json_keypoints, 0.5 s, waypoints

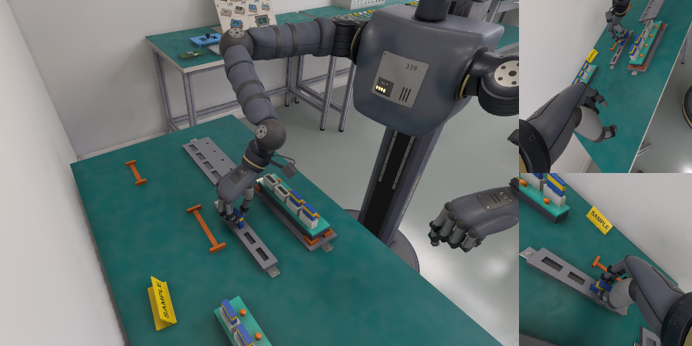R 595 -86 47, 0 0 -100, 99 -14 0, 6, tips 15 36 124, 24 56 125, 6 57 125, -10 41 64, -21 39 57. L 410 317 183, -1 1 -100, -74 67 2, 27, tips 15 -18 124, 15 -76 125, 7 -43 74, -10 -40 66, -21 -39 59. Base. Camera 919 356 646, -51 -57 -64, -75 66 1
{"right": {"points": [595.3, -85.8, 167.2, 582.3, -84.2, 47.3, 607.6, -87.8, 47.2], "thumb": [14.5, 35.7, 123.7], "index": [24.0, 55.7, 125.4], "middle": [6.1, 56.8, 124.7], "ring": [-10.1, 40.6, 63.7], "little": [-21.0, 39.0, 57.3]}, "left": {"points": [411.2, 315.5, 302.6, 392.6, 332.6, 183.0, 427.2, 301.0, 182.3], "thumb": [15.2, -17.7, 124.1], "index": [15.1, -75.8, 125.4], "middle": [6.7, -43.5, 73.8], "ring": [-10.1, -40.1, 66.0], "little": [-21.1, -39.1, 59.4]}, "base": [0.0, 0.0, 0.000]}

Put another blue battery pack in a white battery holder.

{"right": {"points": [571.0, -82.1, 204.3, 562.0, -80.8, 84.2, 581.8, -83.6, 84.3], "thumb": [17.6, 58.9, 114.6], "index": [21.0, 42.7, 120.4], "middle": [5.1, 44.8, 119.7], "ring": [-10.1, 40.5, 59.0], "little": [-20.6, 39.1, 52.9]}, "left": {"points": [410.9, 315.4, 302.8, 392.3, 332.6, 183.1, 427.1, 300.9, 182.4], "thumb": [15.3, -17.5, 124.1], "index": [15.1, -75.7, 125.4], "middle": [6.6, -43.5, 73.9], "ring": [-10.2, -40.0, 65.9], "little": [-21.6, -38.8, 59.7]}, "base": [0.1, 0.0, 0.000]}
